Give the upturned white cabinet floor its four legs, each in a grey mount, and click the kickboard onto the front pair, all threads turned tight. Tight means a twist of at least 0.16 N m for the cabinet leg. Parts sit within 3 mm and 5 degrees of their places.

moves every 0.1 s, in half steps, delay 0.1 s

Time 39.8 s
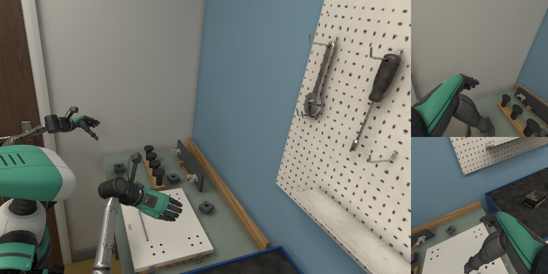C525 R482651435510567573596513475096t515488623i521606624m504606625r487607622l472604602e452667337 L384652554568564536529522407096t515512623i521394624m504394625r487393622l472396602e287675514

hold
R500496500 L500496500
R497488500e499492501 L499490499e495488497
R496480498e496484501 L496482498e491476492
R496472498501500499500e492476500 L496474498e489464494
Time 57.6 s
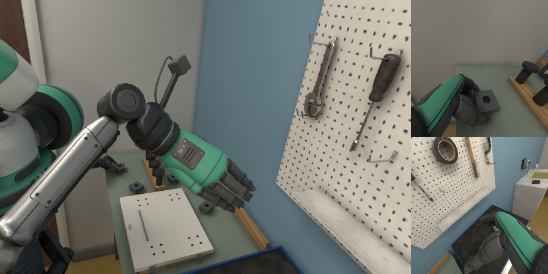C525 R516568357539567562577513437096t515488623i521606624m504606625r487607622l472604602e434582288 L401714573566569530541500409032t515486625i515421626m506456575r490460566l478461560e349648464

Lt500484497i502520496l501500497
Lt500481497i502520496m500500497r500500497
Lt501478497i502521496m500500497r500500497l501500497
Lm500500497r500500497
Lm500500497r500500497l500500498
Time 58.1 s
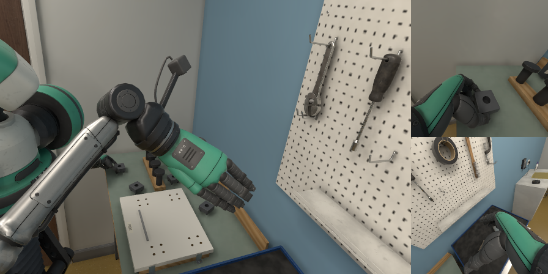C525 R516568357539567562577513437096t515488623i521606624m504606625r487607622l472604602e434582288 L401714573566569530541500409032t515487624i515424625m506456570r490460563l479461556e349648464

Lm500500497r500500497l500500498
L500496500
L507468493500502500500m500500497r500499497l500499498
L520442482500506500500
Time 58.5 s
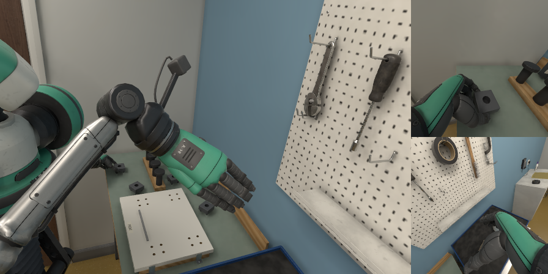C525 R516568357539567562577513437096t515488623i521606624m504606625r487607622l472604602e434582288 L401714573566569530541500409032t515486624i515423625m506456567r490460559l479461554e349648464

L545448461500518500500
L567472440501530498500m500499498r500499499l500499499
L579486431501536498500
L581490430500536500500
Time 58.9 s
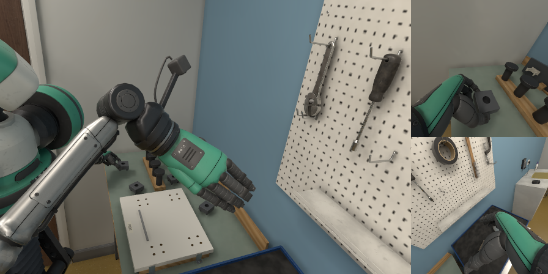C525 R516568357540567562577513437096t515488623i521606624m504606625r487607622l472604602e434582288 L410704564569569522530500405032t515486624i515423625m506456564r490459557l479459552e343644462

L581490430500536500500r499499499l500499499
L581490430498538499500
L583490431498538499500
L582490429501536498500
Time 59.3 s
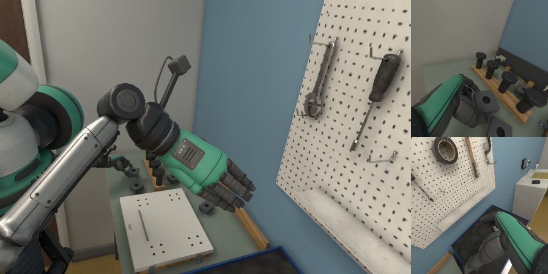C525 R516568357539567562577513437096t515488623i521606624m504606625r487607622l472604602e434582288 L427702548572569502503500400032t515486624i515423625m506455563r490458556l478458551e339639466

L582490429501536498500
L582490429500536500500
L583490431498536499500
L583490431498538499500e524478573
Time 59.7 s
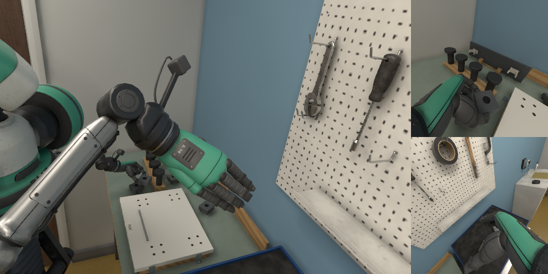C525 R516568357540567562577513437096t515488623i521606624m504606625r487607622l472604602e434582288 L445701532571569483477500403032t515486624i515423625m506455563r490458556l478458551e339636475

L584490430500538500500e533480575
L582490429500536500500e542484572
L584490430500536500500
L584490430500536500500
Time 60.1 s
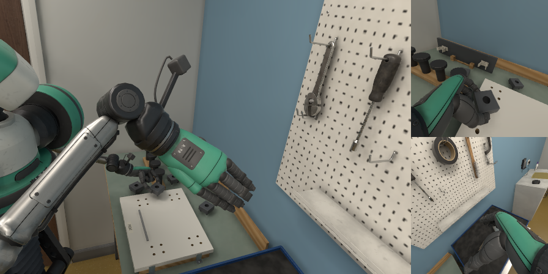C525 R516568357540567562577513437096t515488623i521606624m504606625r487607622l472604602e434582288 L463699515563569464451500413032t515486624i515423625m506455563r490458556l478458551e346633489

L584488430500536500500
L584488430500536500500
L585490428500536500500
L584490427500534500500
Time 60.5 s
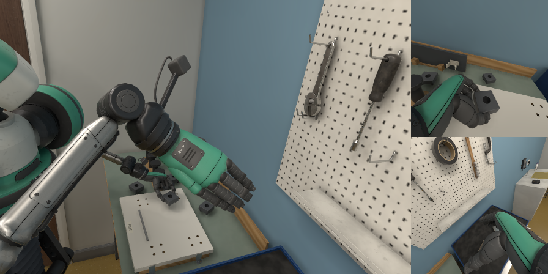C525 R516568357540567562577513437096t515488623i521606624m504606625r487607622l472604602e434582288 L481697499551569448429500429032t515486624i515423625m506455563r490458556l478458551e362630505

L580488429498534499500
L577488432498532499500
L566494441500526500500
L553504449500520500500t500479497r500499500
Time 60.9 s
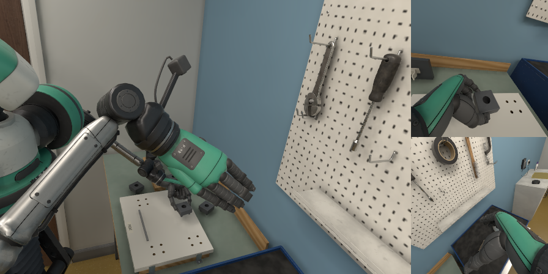C525 R516568357540567562577513437096t515488623i521606624m504606625r487607622l472604602e434582288 L498696483537568437414500450032t515486624i515423625m506455563r490458556l478458551e387623515

L546510452500516500500
L534514458500510500500
L523520465
L510518475
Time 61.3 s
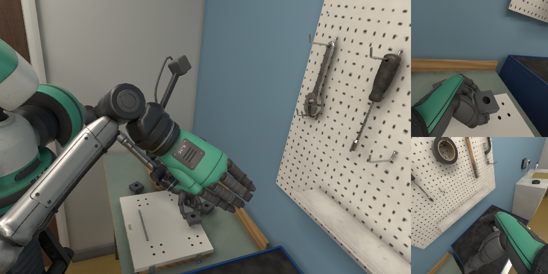C525 R516568357540567562577513437096t515488623i521606624m504606625r487607622l472604602e434582288 L507698473529568433408500460032t514486624i515423625m506455563r490457556l478458551e403621516

hold
L501500498
hold
L500500500
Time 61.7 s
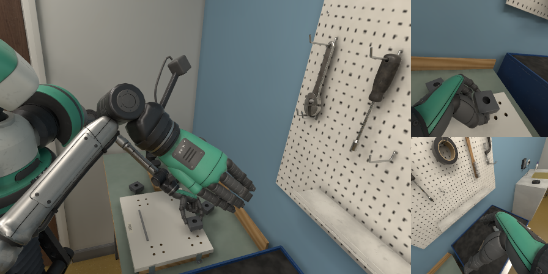C525 R516568357539567562577513437096t515488623i521606624m504606625r487607622l472604602e434582288 L508700470528568433408500461032t514486624i515423625m506455563r490457556l478458551e404624514

hold
hold
L507508476499500502500
L514514453496500502500
L515514452496500502500
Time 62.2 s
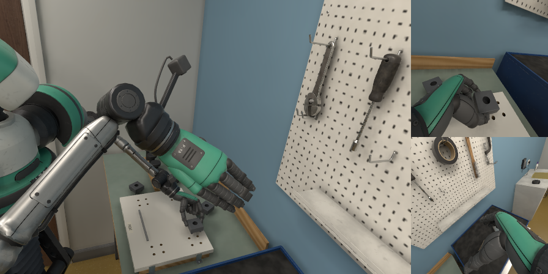C525 R516568357540567562577513437096t515488623i521606624m504606625r487607622l472604602e434582288 L509702466528568432408498461032t514486624i515423625m506455563r490457556l478458551e404626512

L512510462
L507506480t503479497
hold
hold
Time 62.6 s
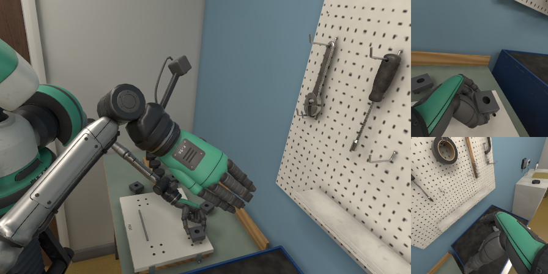C525 R516568357539567562577513437096t515488623i521606624m504606625r487607622l472604602e434582288 L512704459528567431408497461032t515487625i515423625m506455563r490457556l478458551e405633508

hold
hold
hold
L500500497
L499500494
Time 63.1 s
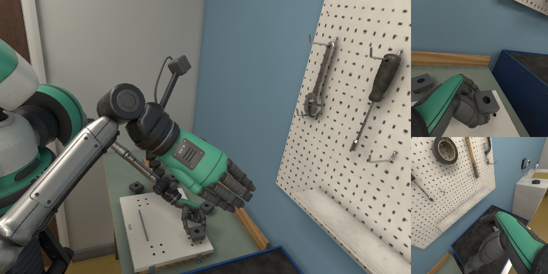C525 R516568357539567562577513437096t515488623i521606624m504606625r487607622l472604602e434582288 L512704460528567431408497461032t515487625i515423625m506455563r490457556l478458551e405633508

L496502492
L494502491500502500500
L494504491t501478496
L496504492501502498500
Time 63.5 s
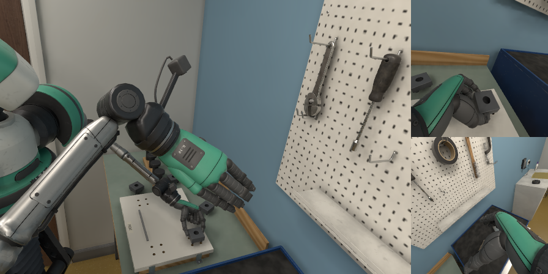C525 R516568357539567562577513437096t515488623i521606624m504606625r487607622l472604602e434582288 L511704458527567431408498461032t515487625i515423625m506455563r490457556l478458551e405634507

L497504493
L500504497
L500508500
L500510500
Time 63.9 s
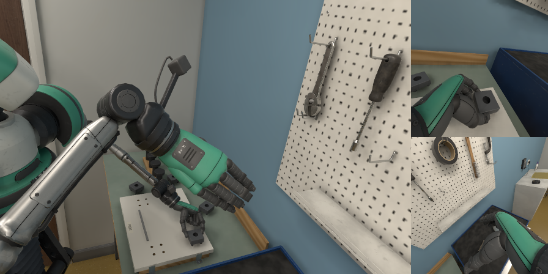C525 R516568357539567562577513437096t515488623i521606624m504606625r487607622l472604602e434582288 L510706457527567431408498462032t515486624i515423625m506455563r490457556l478458551e404635506

L500510500
L498510499
L498510499
L498510499
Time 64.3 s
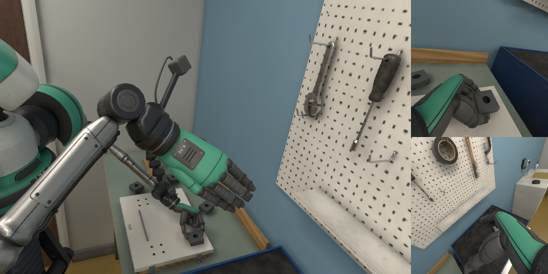C525 R516568357539567562577513437096t515488623i521606624m504606625r487607622l472604602e434582288 L510708457527567431408498462032t515486624i515423625m506455563r490457556l478458551e405636506

hold
hold
hold
L496502499t500483498i502518497
L494500498t500494499i501507499
